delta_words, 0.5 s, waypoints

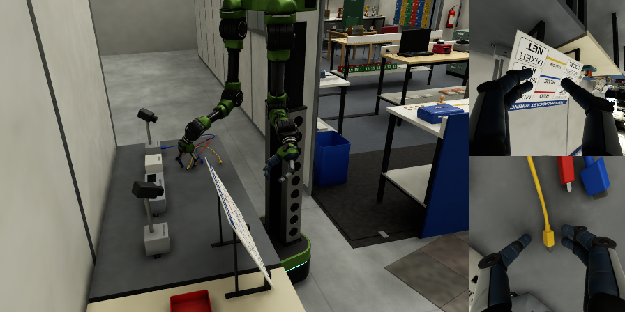R -286 879 1773, 0 100 0, 98 0 -20, 47, tips 0 -34 146, 12 30 146, -12 30 146. L 133 669 1230, -53 57 -63, 76 0 -64, 44, tips 0 31 145, 12 -30 146, -12 -30 147. Base. Camera 899, -1 42 91, 100 3 0

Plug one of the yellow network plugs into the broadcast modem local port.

R right 1 up 34 near 1 tipnear 3 cw 3 tipleft 1 close 2t500502500i500500501m500500500 L right 0 open 1t500500500i500500500m500500500 B500500500
